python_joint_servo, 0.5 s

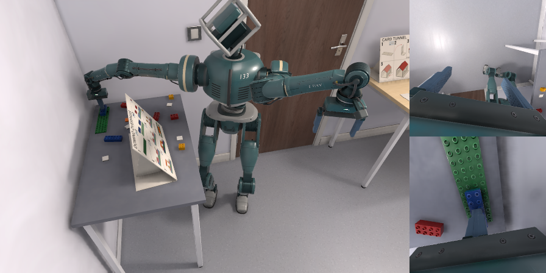R joints -50 99 -76 38 40 66 50, 3 -807 42, 0 0 -100, 39 -92 0, 0. L joints 110 -20 72 86 71 115 107, 423 396 374, 0 -1 -100, 0 -100 1, 110. Torso joints 367. Base. Camera 1144 105 947, -72 -16 -67, -20 98 -3
right.servo_j([-0.867, 1.719, -1.332, 0.656, 0.700, 1.144, 0.880])
right.gripper.move(0.000)
left.servo_j([1.922, -0.352, 1.257, 1.500, 1.240, 2.009, 1.867])
left.gripper.move(0.110)
torso.move(0.367)
base.move(0.000, 0.000, 0.000)

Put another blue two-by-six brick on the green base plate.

right.servo_j([-0.797, 1.971, -1.384, 1.037, 0.755, 1.030, 0.553])
right.gripper.move(0.049)
left.servo_j([1.924, -0.351, 1.257, 1.497, 1.240, 2.011, 1.868])
